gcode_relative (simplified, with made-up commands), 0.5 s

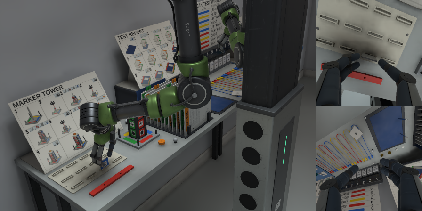R 329 -516 264, 29 -11 -95, 34 94 0, 50, tips 0 -34 145, 12 33 146, -12 33 146. L 368 322 46, 18 2 -98, 22 -98 2, 42, tips 0 30 146, 12 -29 147, -12 -29 147. Base. Camera -462 914 715, 61 -67 -43, -76 -65 -6

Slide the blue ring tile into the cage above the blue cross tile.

T1 G91 G1 X0.0 Y0.0 Z0.0 A0.0 B0.0 C0.0 S49.4
T2 G91 G1 X-0.1 Y-0.2 Z-5.2 A0.0 B0.0 C0.0 S39.9
T2 M100 (thumb) 0.0 -2.9 0.0
T2 M100 (index) 0.0 2.2 0.0
T2 M100 (middle) 0.0 2.3 -0.3
